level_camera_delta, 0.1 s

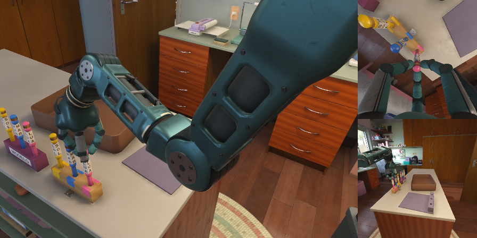R -207 448 491, 0 100 0, 97 0 -23, 17, tips 0 -18 152, 14 8 152, -14 8 152. Base. Camera 614, 3 56 83, 100 -6 0

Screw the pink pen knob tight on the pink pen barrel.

R500500501500442500507t500496500i502501500m498501500
